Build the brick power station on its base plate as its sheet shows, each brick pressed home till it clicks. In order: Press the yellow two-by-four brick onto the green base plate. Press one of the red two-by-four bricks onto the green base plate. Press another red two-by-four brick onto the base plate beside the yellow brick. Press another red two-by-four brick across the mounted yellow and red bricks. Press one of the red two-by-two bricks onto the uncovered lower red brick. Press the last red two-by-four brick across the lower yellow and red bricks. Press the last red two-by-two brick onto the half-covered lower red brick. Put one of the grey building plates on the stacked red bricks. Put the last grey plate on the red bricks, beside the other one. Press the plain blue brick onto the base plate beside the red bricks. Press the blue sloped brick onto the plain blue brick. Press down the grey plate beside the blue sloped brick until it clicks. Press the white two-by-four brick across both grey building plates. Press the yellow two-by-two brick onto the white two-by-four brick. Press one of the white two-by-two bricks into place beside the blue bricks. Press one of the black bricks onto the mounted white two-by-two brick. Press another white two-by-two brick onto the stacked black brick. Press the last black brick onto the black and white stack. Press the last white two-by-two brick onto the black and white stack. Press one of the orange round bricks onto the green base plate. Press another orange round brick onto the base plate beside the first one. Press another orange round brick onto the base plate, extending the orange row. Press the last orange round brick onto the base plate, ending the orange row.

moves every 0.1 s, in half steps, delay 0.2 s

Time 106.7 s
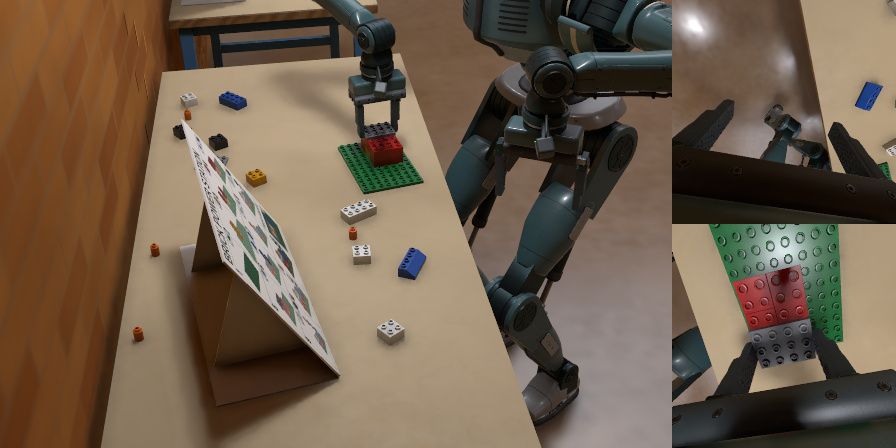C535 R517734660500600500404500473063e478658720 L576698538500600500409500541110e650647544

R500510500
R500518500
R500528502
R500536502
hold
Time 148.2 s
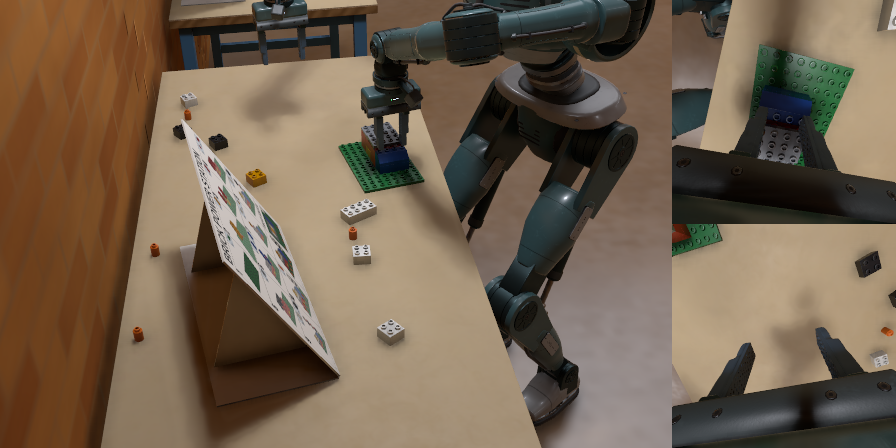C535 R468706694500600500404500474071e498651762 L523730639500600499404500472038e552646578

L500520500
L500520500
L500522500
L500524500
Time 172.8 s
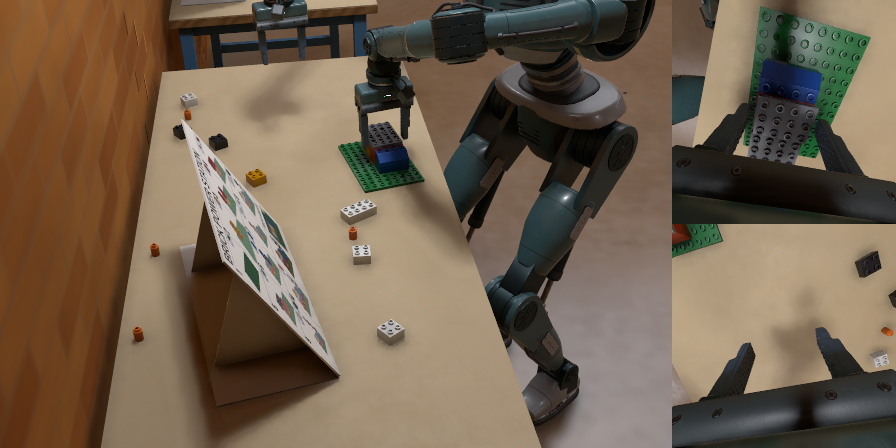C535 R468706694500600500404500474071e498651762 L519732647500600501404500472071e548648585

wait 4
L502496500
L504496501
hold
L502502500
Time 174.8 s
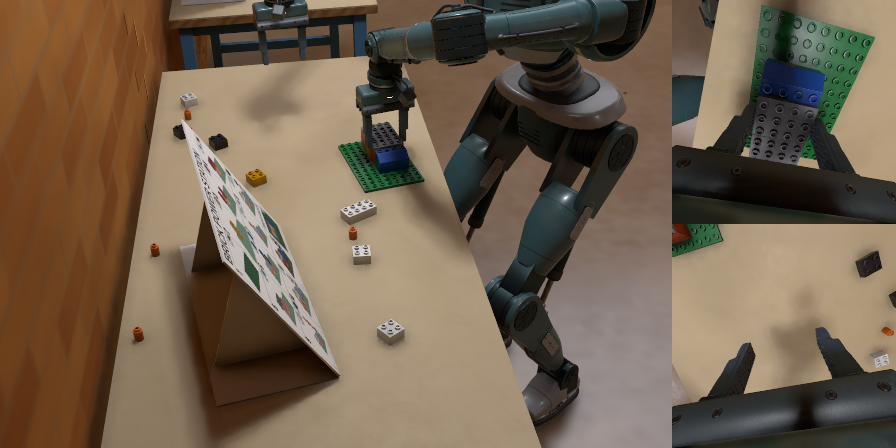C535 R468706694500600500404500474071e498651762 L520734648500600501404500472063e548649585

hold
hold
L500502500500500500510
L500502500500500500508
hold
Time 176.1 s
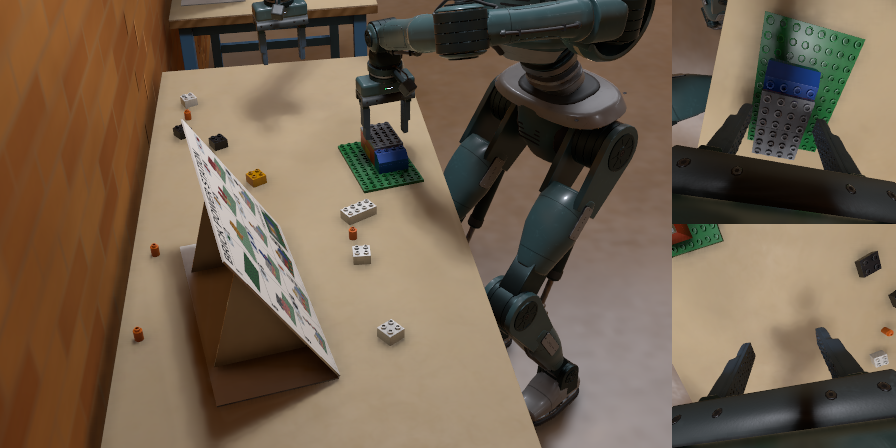C535 R468706694500600500404500474071e498651762 L520727647500600501404500471071e549645584

L472494410500486498500
L469500404498484500500
L468506399498484500500e532496455
L469510402500484500500
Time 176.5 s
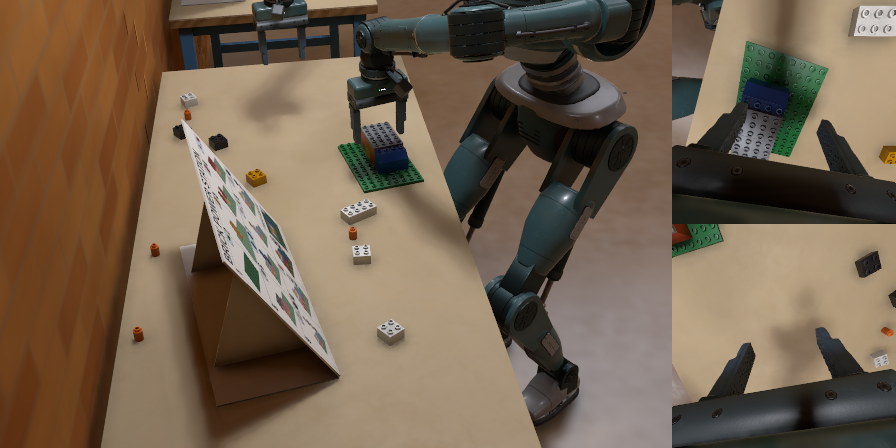C535 R468706694500600500404500474071e498651762 L515723633500600501407501464082e555643574

L469514404500484502500
L472520408498484500500
L475526423498488500500
L481530443498490500500
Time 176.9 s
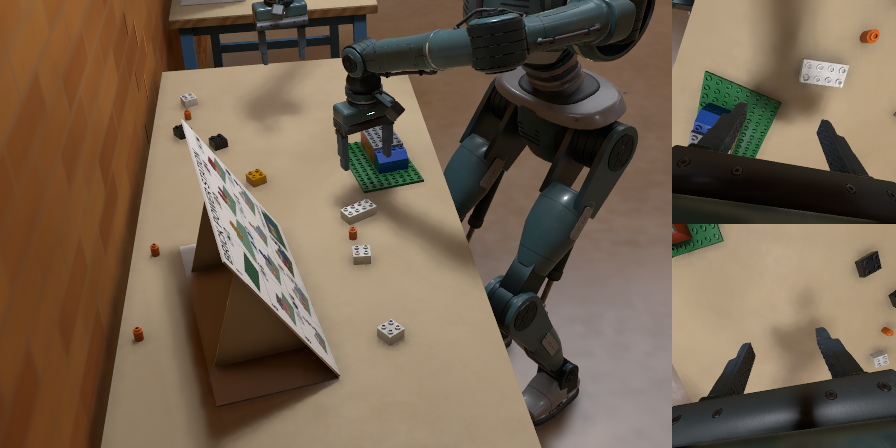C535 R468706694500600500404500474071e498651762 L509724614500600501411501454082e561644565

L489534465
L497532485500498502500
L498520498
hold
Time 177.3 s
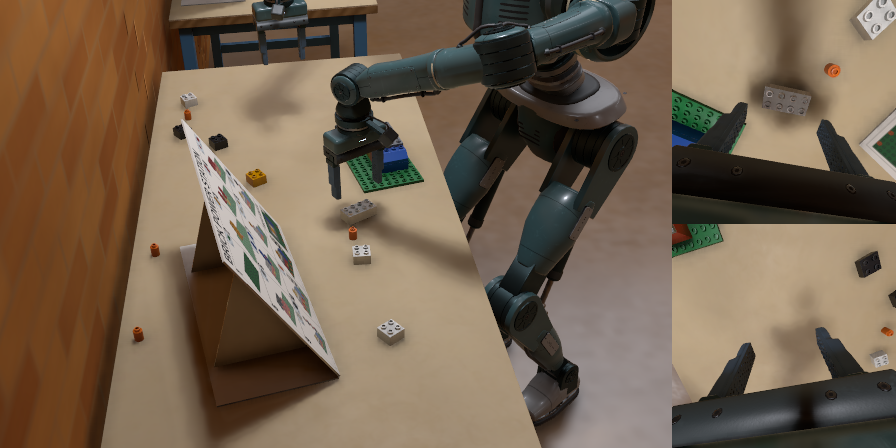C535 R468706694500600500404500474071e498651762 L504731598501600500416501446082e563649562

hold
hold
L502518498500498500500
L504536499
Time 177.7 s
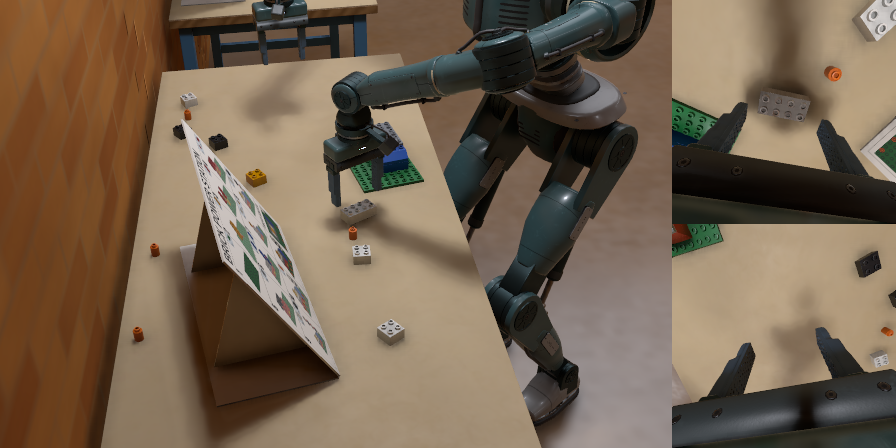C535 R468706694500600500404500474071e498651762 L504733598500600500416500446082e563650562

L504542499
L502536500
L502522500
L500506500
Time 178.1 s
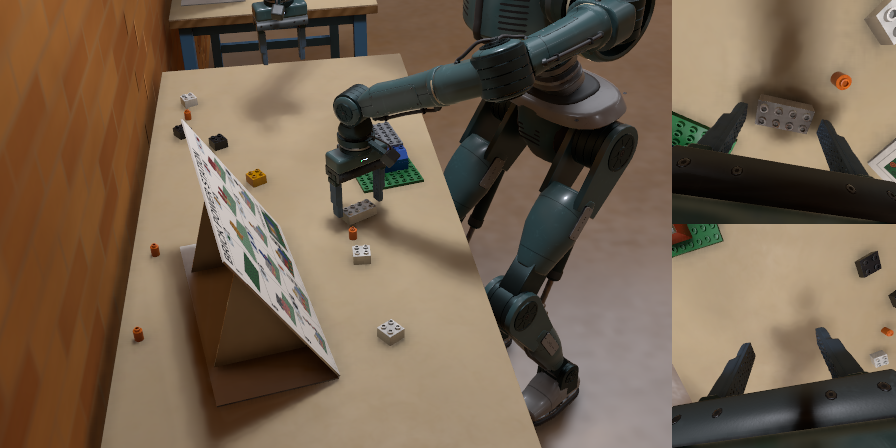C535 R468706694500600500404500474071e498651762 L505739598500600500416500445082e563654562

hold
L500500500500500500472
hold
hold
hold
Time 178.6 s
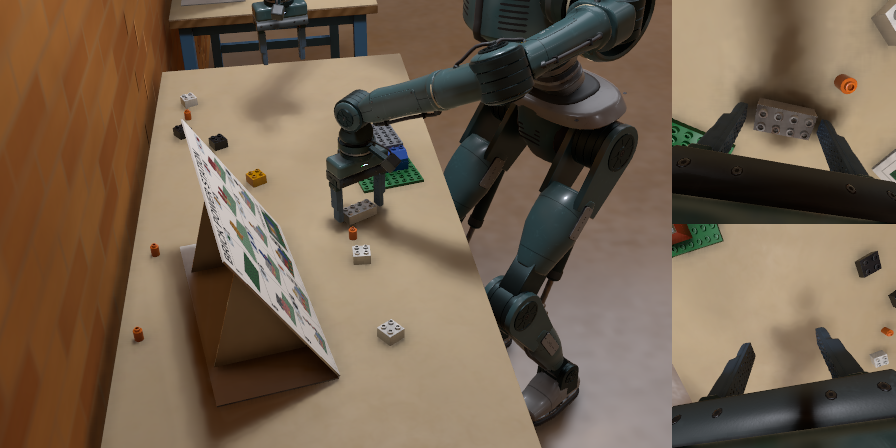C535 R468706694500600500404500474071e498651762 L505742598500600500416500445078e562655563

hold
hold
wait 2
L500480500
L500458500
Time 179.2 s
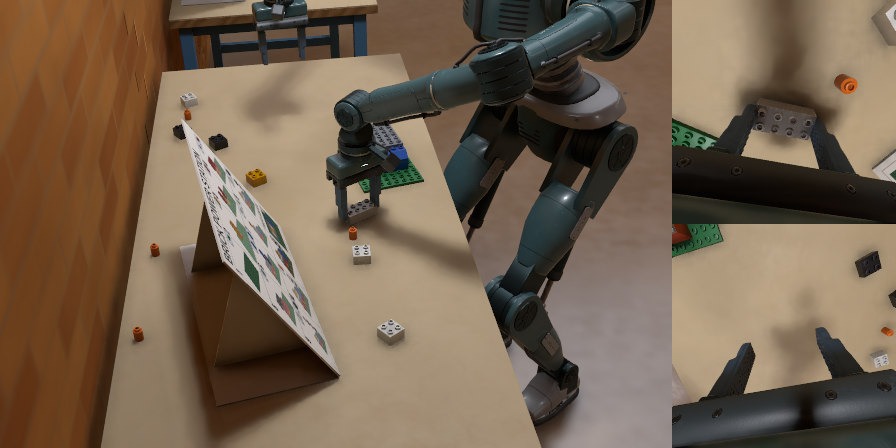C535 R468706694500600500404500474071e498651762 L505742598500600500416500445063e562655563

L499448504500496500500
L502452511500488498500
L508456532500476498500
L513460554500466500500
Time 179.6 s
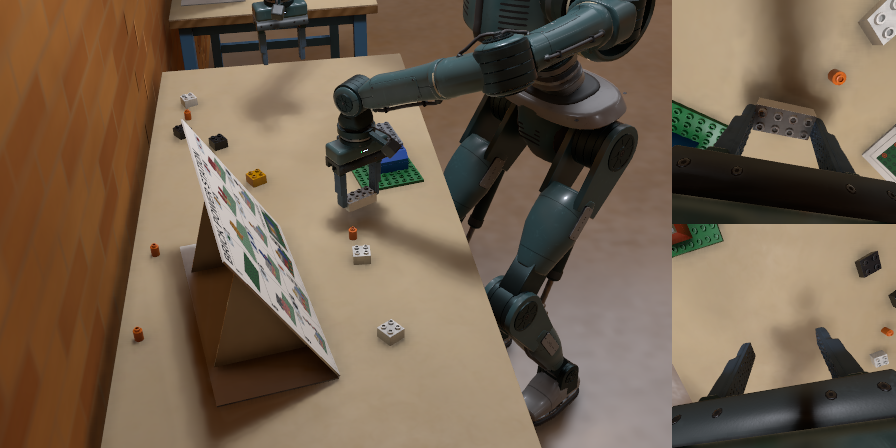C535 R468706694500600500404500474071e498651762 L505734598500600500418500443063e563651562

L518468571500456500500e480466527
L519476577500452498500e477470532
L518480579500448500500
L519482577500448500500
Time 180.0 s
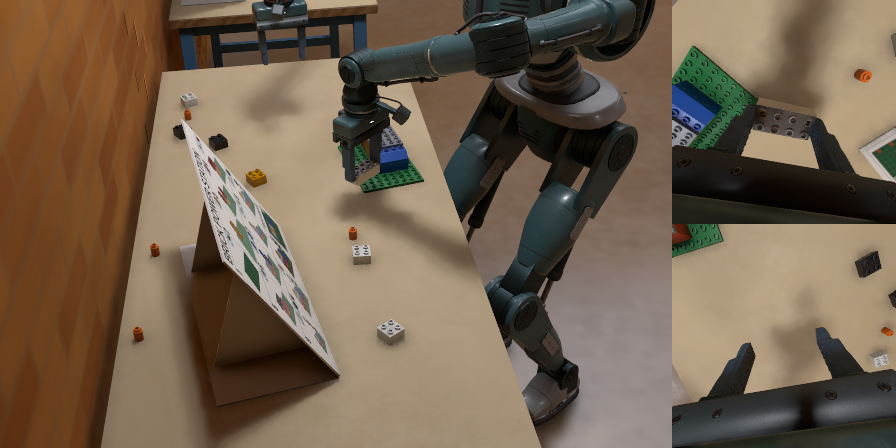C535 R468706694500600500404500474071e498651762 L508726611500600500436500423063e561645565

L518484573500448500500
L517486575500448498500
L519488577500448498500
L519490577500448500500
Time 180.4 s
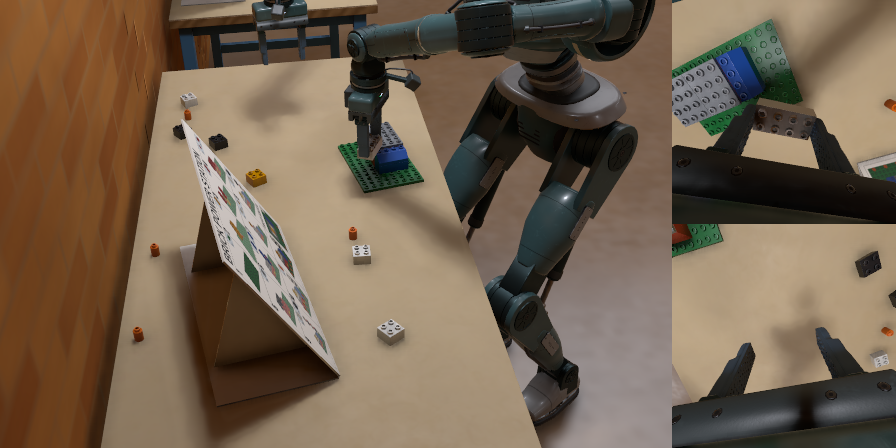C535 R468706694500600500404500474071e498651762 L511722625500600500466500406063e556640573

L519492577500450500500
L519498577500452500500
L515508566500462500500
L512518550502470500500
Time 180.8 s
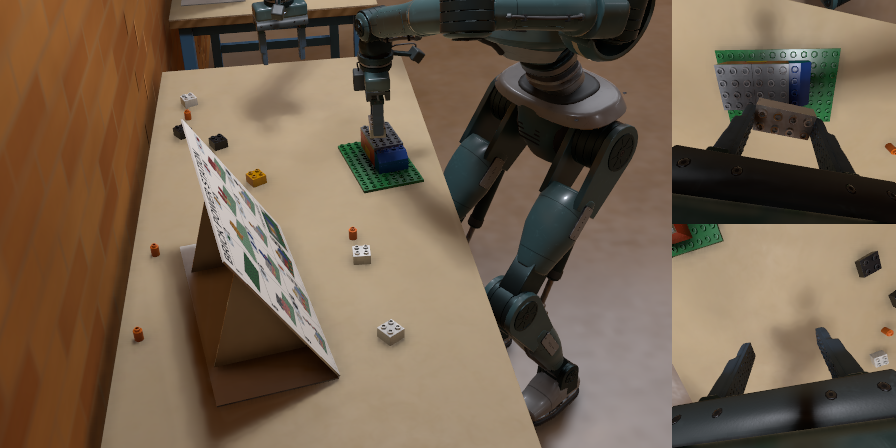C535 R468706694500600500404500474071e498651762 L516720642500600500504500400063e551638583

L508528528502482500500
L504530511500492500500
L500520502500496500500
hold
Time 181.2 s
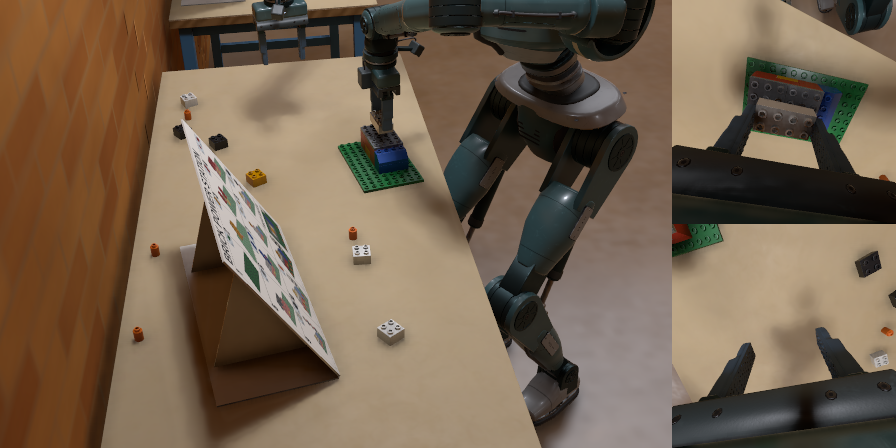C535 R468706694500600500404500474071e498651762 L518725654500600500527500404063e547639592

hold
hold
L500502500
L500506500
L500508500
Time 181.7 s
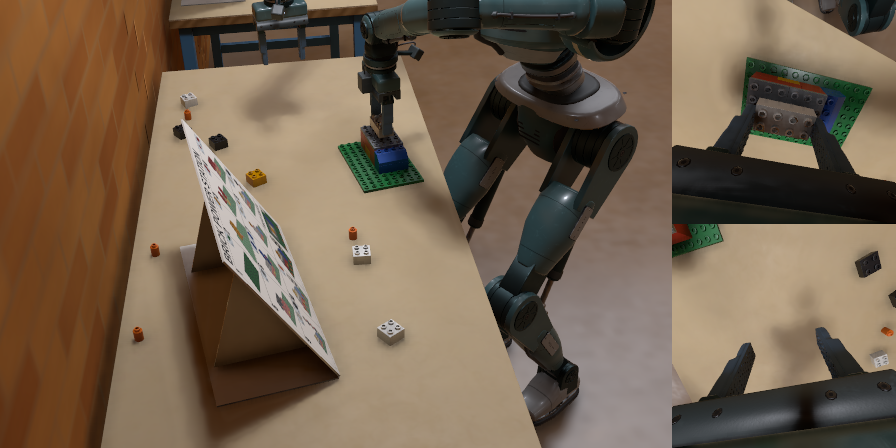C535 R468706694500600500404500474071e498651762 L518726653500600500528500404063e547640592

L500508500
L500508500
L500508500
L500512500
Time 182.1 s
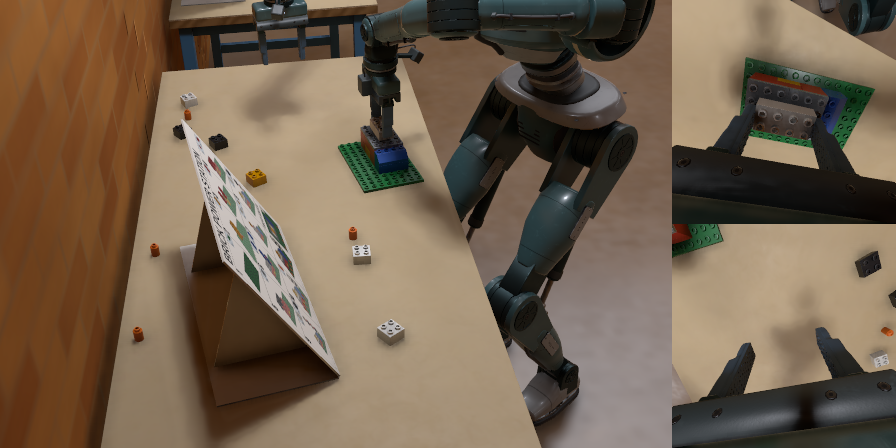C535 R468706694500600500404500474071e498651762 L518728653500600500528500404063e547641592

L500518500
L500526500
L500530500
L500526500
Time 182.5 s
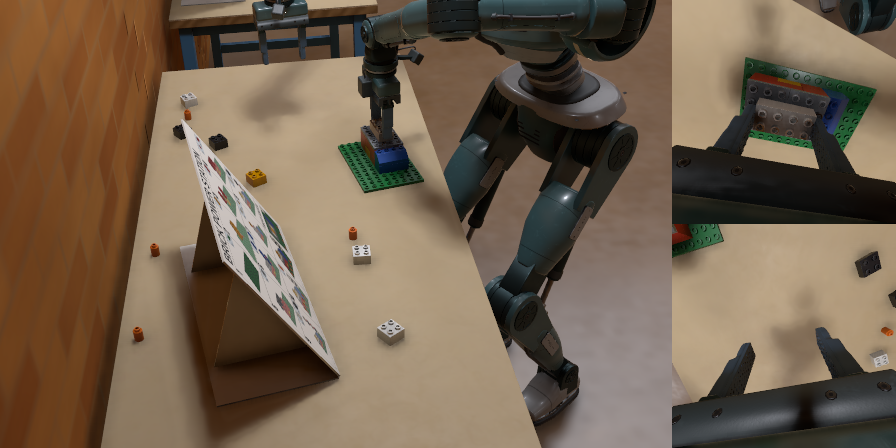C535 R468706694500600500404500474071e498650762 L518729653500600500528500404063e546642593

L500524500
L500514500
L500504500
L500502500
hold
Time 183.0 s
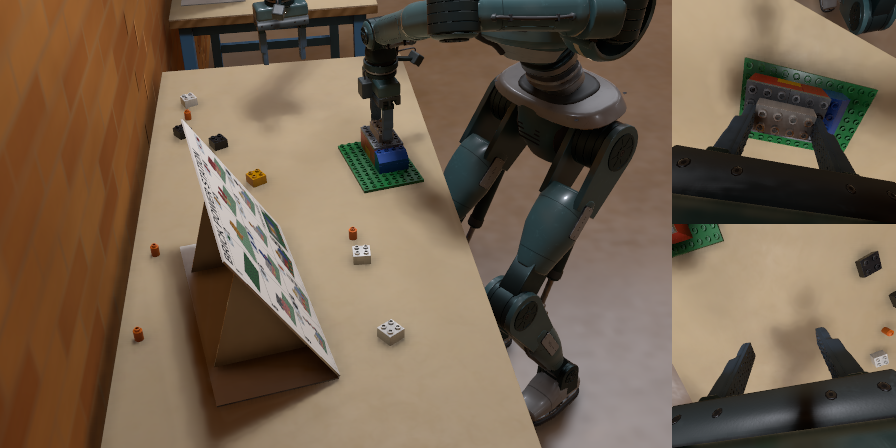C535 R468706694500600500404500474071e498651762 L518730654500600500528500404063e546642593

hold
hold
L500502500500500500510
L500502500500500500509
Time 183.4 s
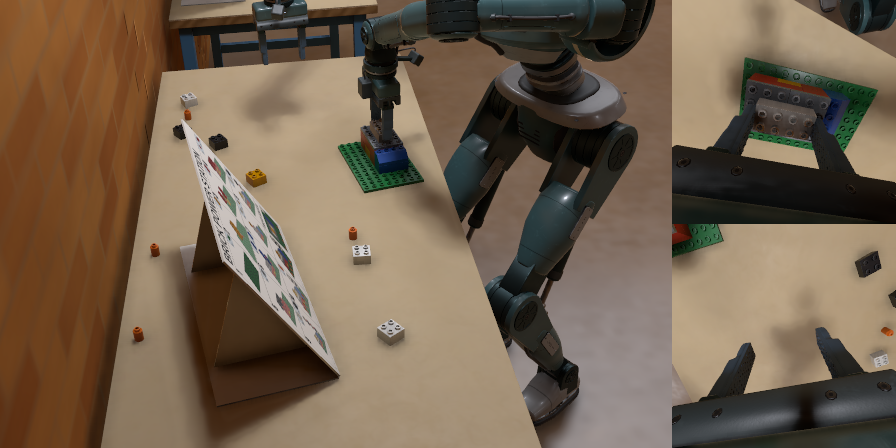C535 R468706694500600500404500474071e498651762 L518730654500600500528500404063e546642593

hold
hold
R498502498500500500487 L500496500
R495506483500498500500 L500480500
R492514462500494500500 L501462496
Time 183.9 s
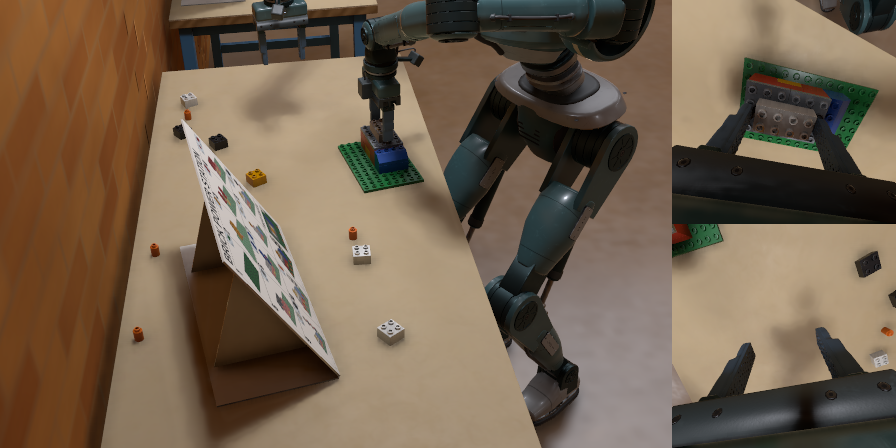C535 R468706694500600500404500474071e498651762 L518730654500600500528500404072e546642593

R487522436500492500500 L504454489
R482526419500490500500 L511456478
R480530410500488500500e450484418 L524464452
R479530406500486500500e452490408 L535470430
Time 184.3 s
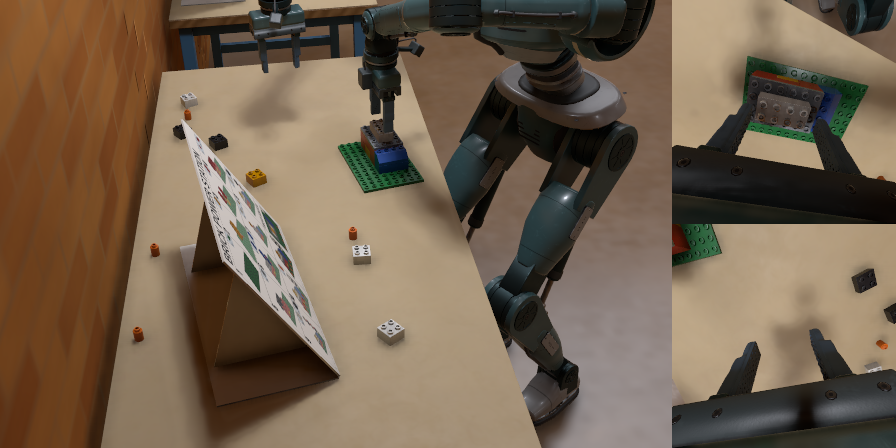C535 R466708688500600500404500471058e493649755 L518724653499600500528500404072e548638591

R479528406500484502500e459502410 L542478415
R481532406498484502500e466504407 L546484407
R481534406498484502500 L546488405e565476422
R478532408500486502500 L546490405
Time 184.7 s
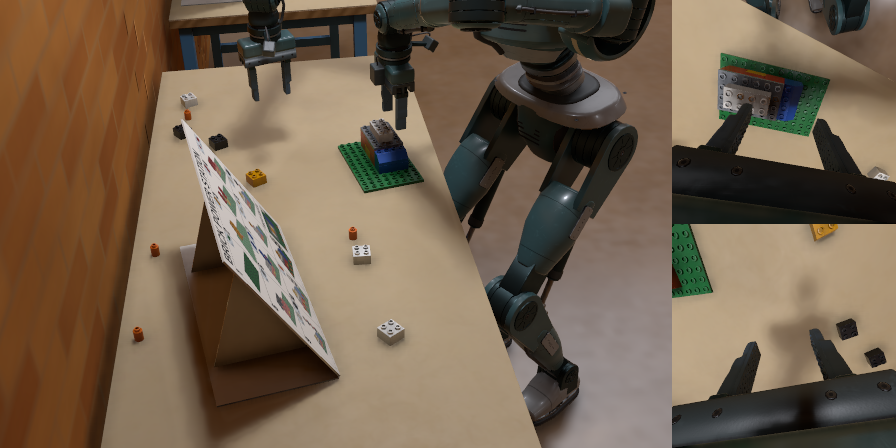C535 R461715666501600501408501460058e482648736 L525716639499600500528501404072e555632577

R480536410500486500500 L546492405498500498500
R481540414498486500500 L548492406
R484542427498488502500 L548490404
R487542446500492502500 L548492406
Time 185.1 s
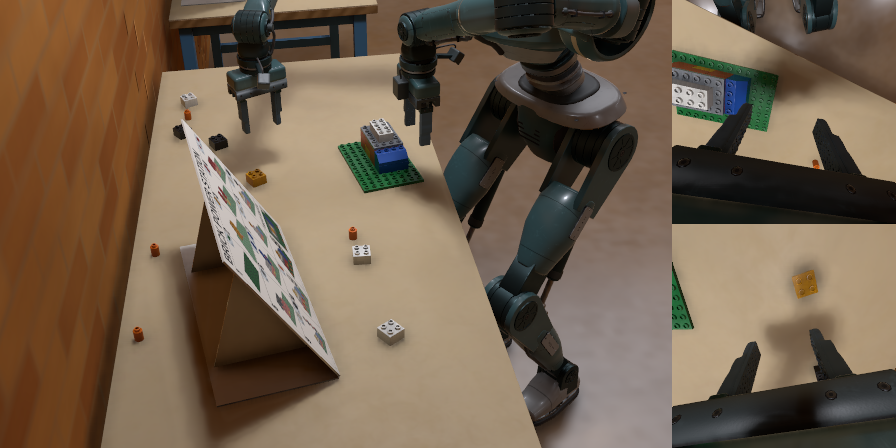C535 R457723646501600501413501451058e477650715 L536714618499600500528501404072e571628560

R492540470500494502500 L546492405e602500450
R497534487 L546490405e607502459
R498520498 L546490405e609508465
L548492406
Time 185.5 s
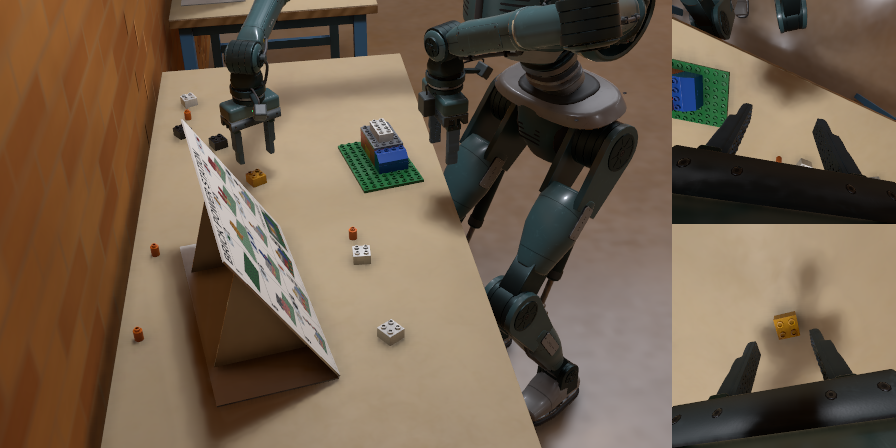C535 R454731634501600501416501445058e477656701 L545712600500600500528501404072e593628547

L546492405
L547490403e609542486
L547490403e606546493
L547492403e595542503
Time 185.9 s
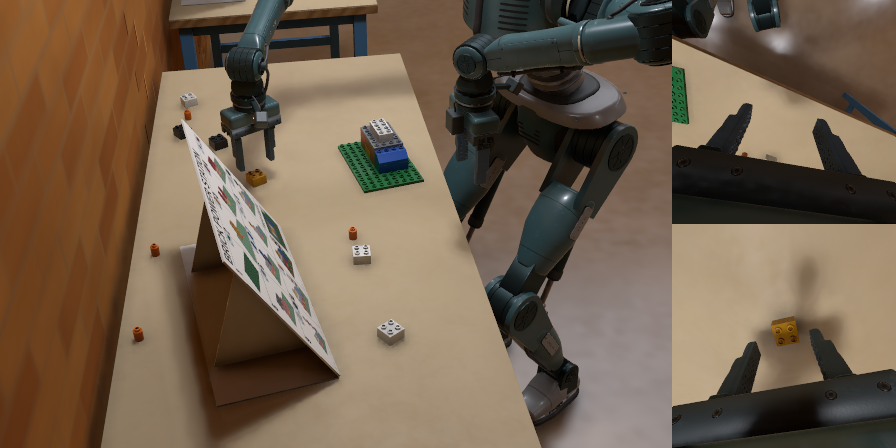C535 R454734634500600500417500444058e478657701 L556710577500600501528501404072e617631540

L547490403e584544509
L546490407
R500500500 L542492415
L536494426
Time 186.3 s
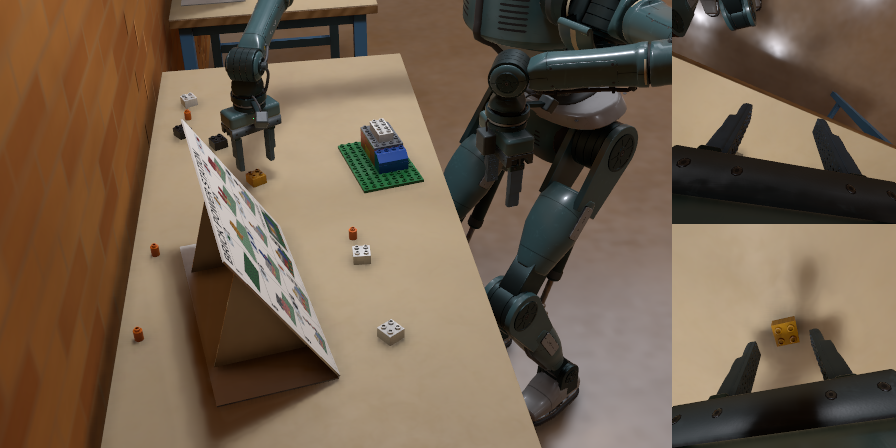C535 R454734634500600500417500444058e478657701 L567708557500600501528501404072e639642540

L526494442
L519496459
L510498480
L503498495498498500500
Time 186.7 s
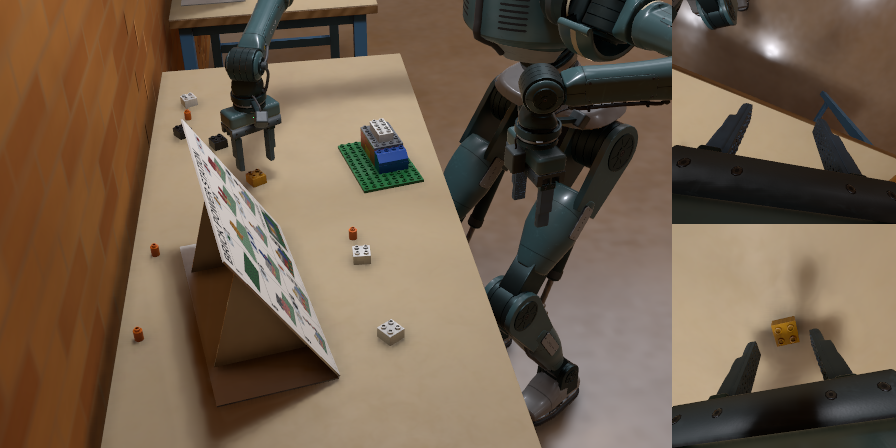C535 R454734634500600500417500444058e478657701 L575706541500600501528501404072e649647543

hold
hold
hold
hold
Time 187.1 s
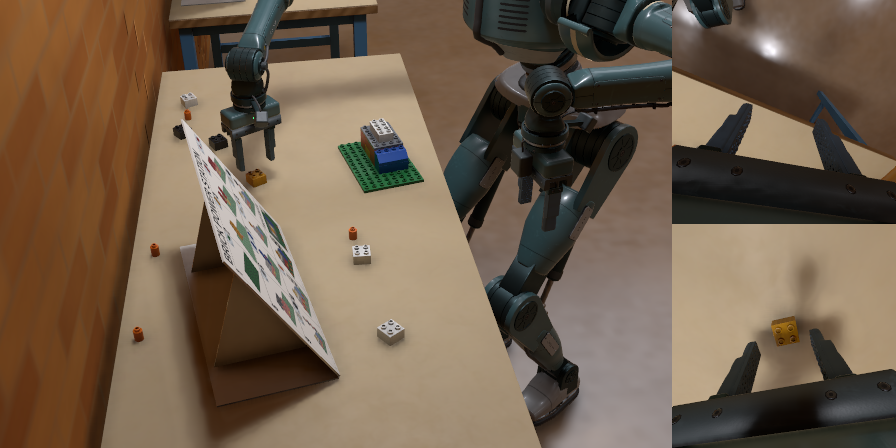C535 R454734634500600500417500444058e478657701 L576706538500600500529500404072e651648544

R498520502500500500492
R496538501
R496542501
R498536500500502500500
R500520500
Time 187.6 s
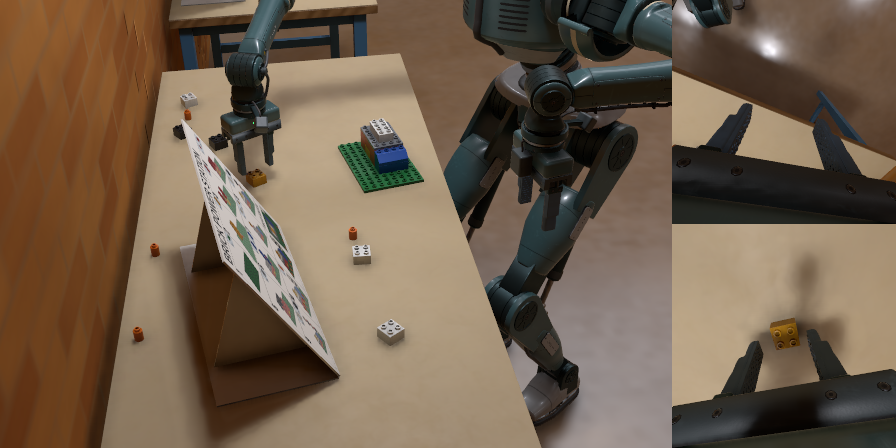C535 R453738634500600500417500444050e478659700 L576706538500600500529500404072e650648544

R500508500
hold
R500500500500500500472
hold
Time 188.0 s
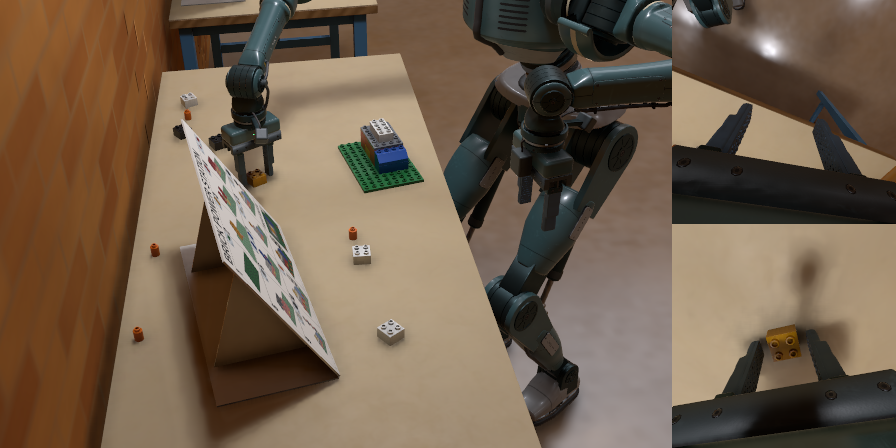C535 R453743634500600500416500445050e478662699 L576706538500600500529500404072e650648544

hold
hold
hold
hold
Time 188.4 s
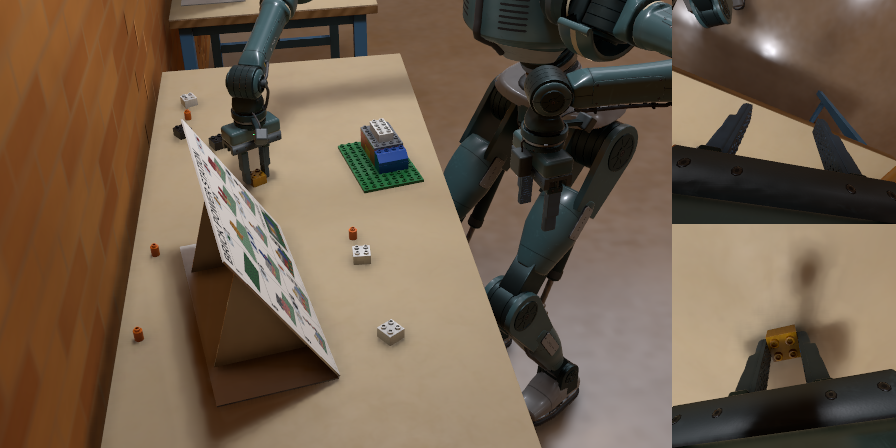C535 R453743634500600500416500445031e478662699 L576706538500600500529500404072e650648544

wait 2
R500478500
R502456500
R506446501
R515448505500502500500
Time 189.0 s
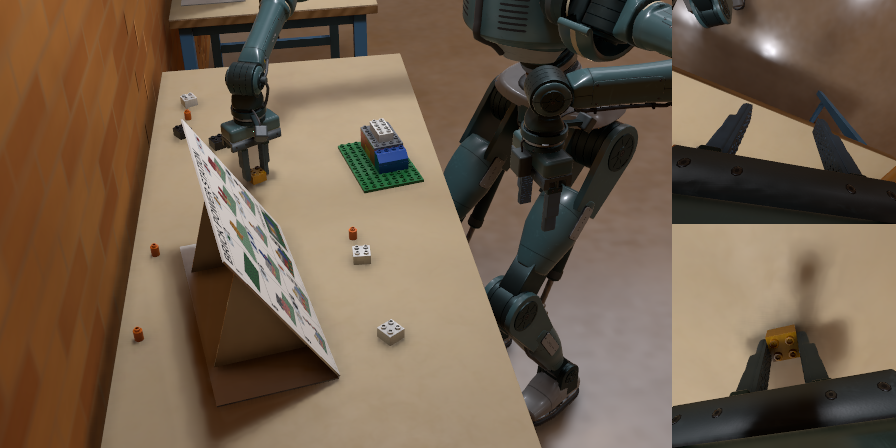C535 R453740634500600500416500445031e478661699 L576706538500600500529500404072e650648544

R538454514500506500500
R561458521500508500500
R580464527500510498500 L500500500
R592470529500512498500
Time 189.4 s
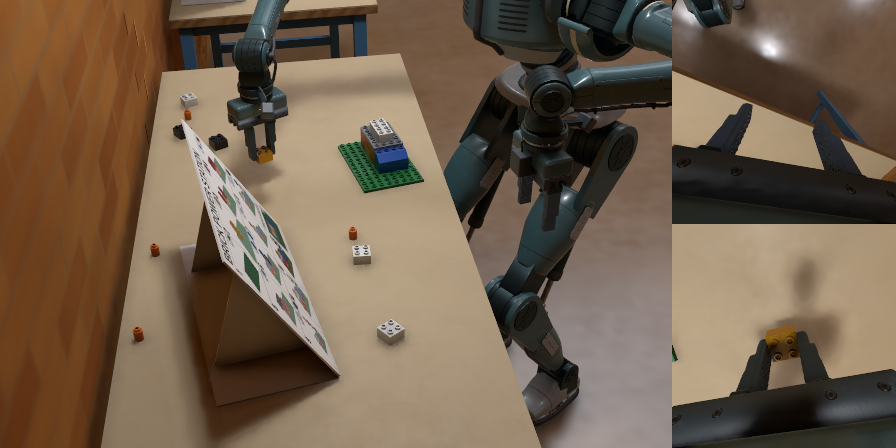C535 R457731635500600500415499447031e477655704 L576706538500600500529500404072e650648544

R596474532500512498500
R597476532500514498500e503478533
R599478533500514498500
R600478531502514498500
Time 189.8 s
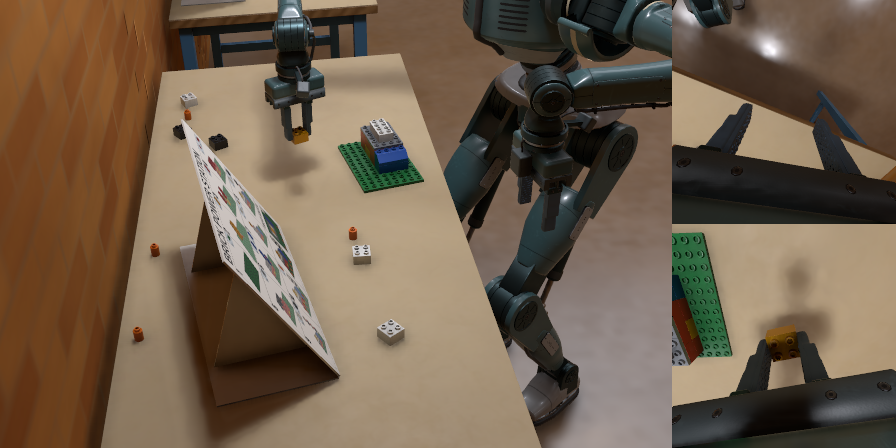C535 R479723642499600499411499455031e477651714 L576706538500600500529500404072e650648544

R600478531502514498500
R599482533500512498500
R592488531500512498500
R584494528500510498500e498494489
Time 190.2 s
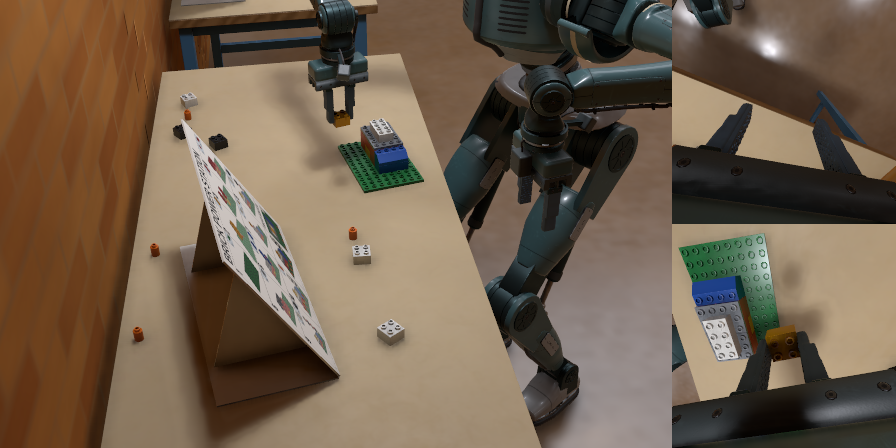C535 R500718649499600500407499464031e478647718 L576706538500600500529500404072e650648544

R569506520500508498500e497496483
R550518514500506498500
R529528510
R509530504
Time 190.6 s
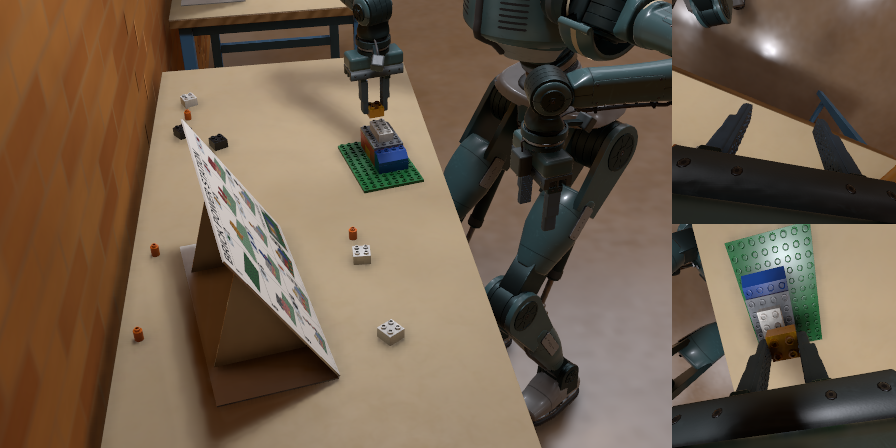C535 R517718654500600500404500471031e478646717 L576706538500600500529500404072e650647544

R502522500 L500500500
hold
hold
hold
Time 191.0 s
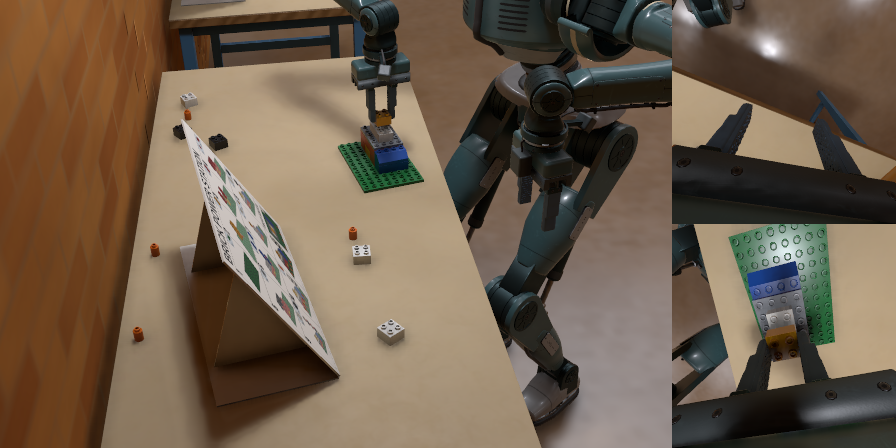C535 R519723655501600500404501472031e477649715 L576706538500600500529500404072e650648544

R500502502
R497506504502500500500
R498508502
R500508500
R500508500
R500508500
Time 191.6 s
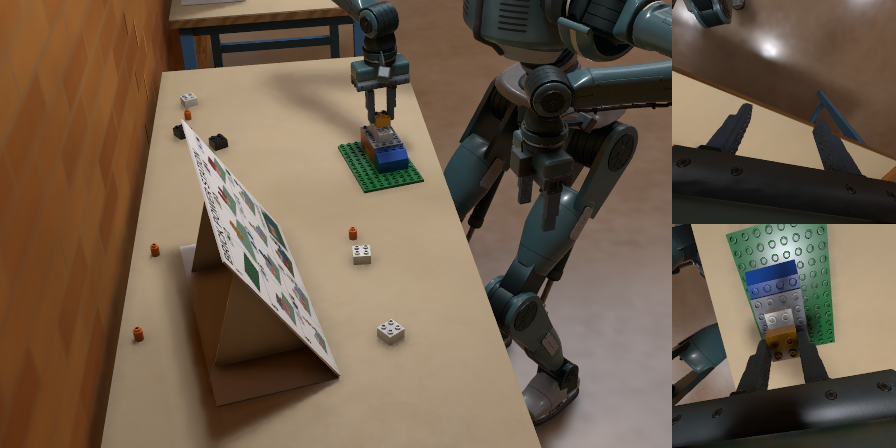C535 R519724655500600501404501472031e477650715 L576706538500600500529500404072e650648544

R500514500
R500522500
R500522500
R500516500
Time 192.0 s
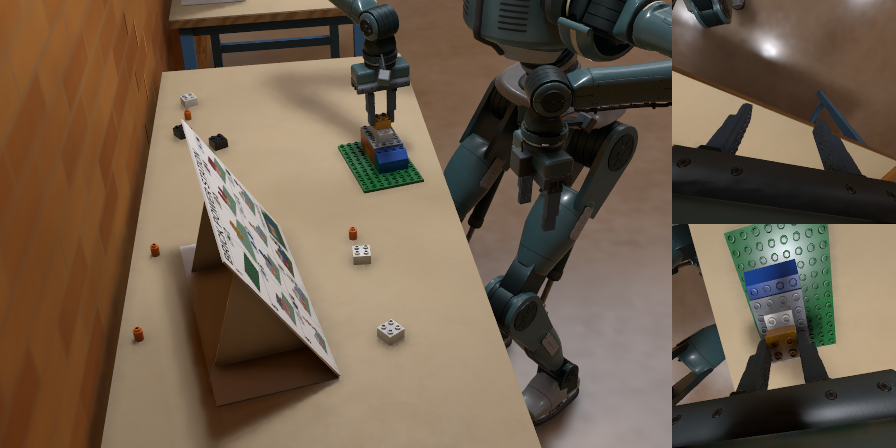C535 R519725655500600501404500472031e477651714 L576706538500600500529500404072e650648544

R500510500
R500504500
R500502500
hold
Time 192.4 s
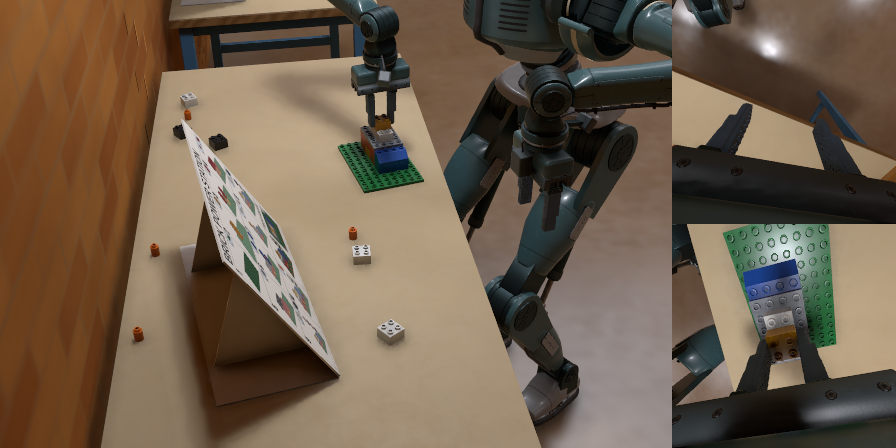C535 R519726655500600501404500472031e477651714 L576706538500600500529500404072e650648544

hold
R500502500500500500510
R500502500500500500509
hold
hold
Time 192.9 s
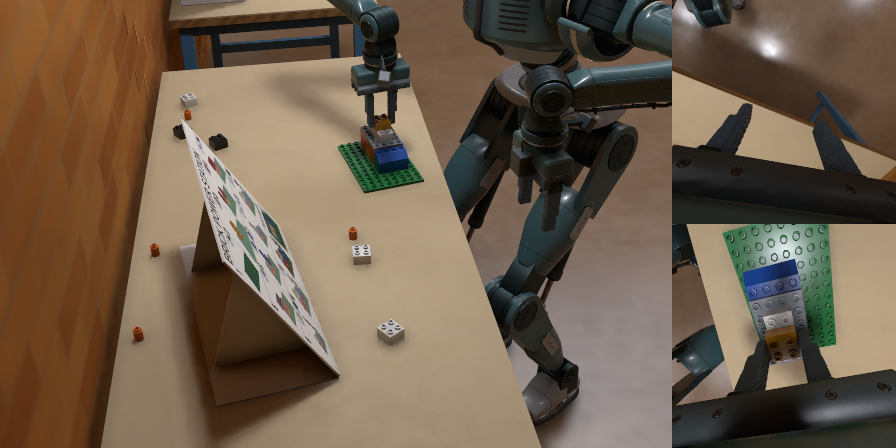C535 R519726655500600501404500472034e477651714 L576706538500600500529500404072e650648544

R500496500 L496502499500500500487
R500478500 L481506492500498500500
R498458502 L461514482500496500500
R488452510 L438522473500490500500
R474454519 L419526465500486500500e408470479
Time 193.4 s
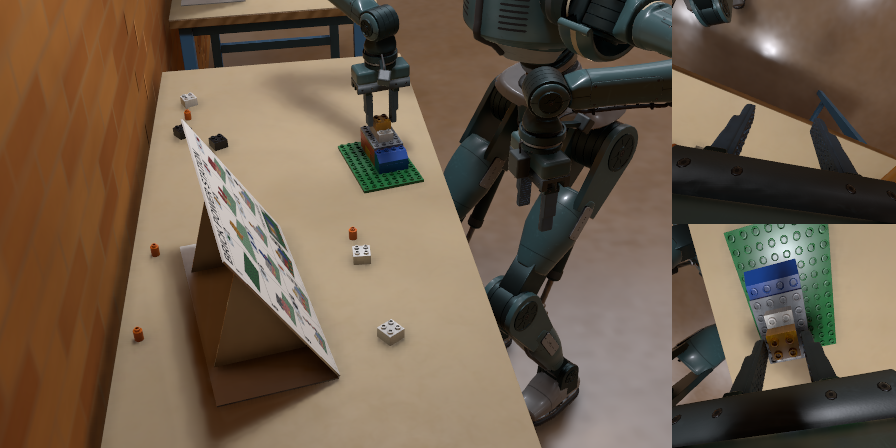C535 R519724655500600501404500472040e477650714 L574706537500600500529500404061e649647543

R450460537e514478580 L410528461500484500500
R430468553e524488603 L408528461498484500500
R418476563e534498613 L408530461498482502500
R413482564500500500500 L406530460500482502500
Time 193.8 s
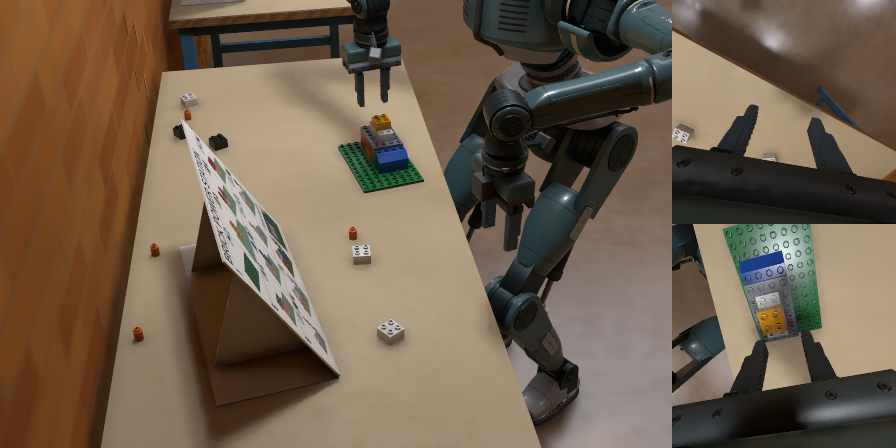C535 R515715658500600500404500472040e479645725 L561711531500600500536500407059e630641539

R413486566 L408532459500482502500
R411486565 L408532461500482502500
R413488566 L410536461498482500500
R413488566 L412538461498484500500
